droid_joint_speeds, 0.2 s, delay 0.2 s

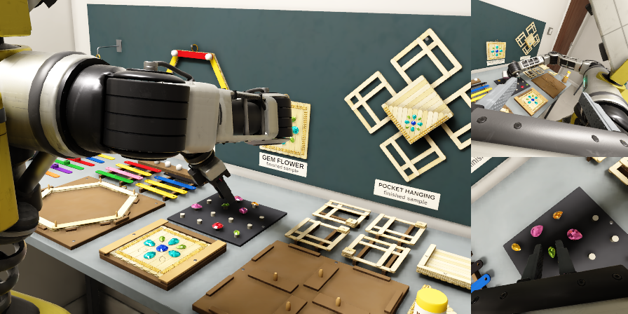R joints 78 13 -101 73 -129 82 108, 568 -105 841, 41 -33 -85, -64 -77 -1, 23. L joints 10 51 62 134 -37 92 0, 208 250 1233, 30 -93 -22, -94 -33 12, 110. Torso joints 411. Base. Camera -388 -503 1288, 88 35 -32, 37 -93 2

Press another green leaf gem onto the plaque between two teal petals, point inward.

[-0.02, -0.01, -0.01, -0.02, -0.01, -0.02, 0.00, 0.79, 0.00, 0.00, 0.00, 0.00, 0.00, 0.00, 0.00, 0.00, 0.000, 0.000, 0.000, 0.00]
